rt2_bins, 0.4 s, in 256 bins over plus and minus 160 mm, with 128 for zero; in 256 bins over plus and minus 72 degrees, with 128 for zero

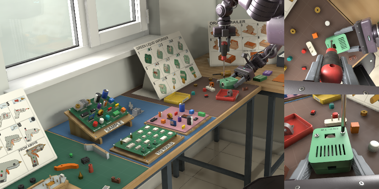R 455 -69 758, 20 87 -45, 97 -23 -1, 66. L 489 -45 948, -1 0 -100, -65 -76 0, 31. Base. Camera -827 1508 1478, 75 -56 -36, -62 -78 -6

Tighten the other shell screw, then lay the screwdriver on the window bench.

0 128 128 128 128 128 128 126 126 127 128 128 128 43 204 128 128 128
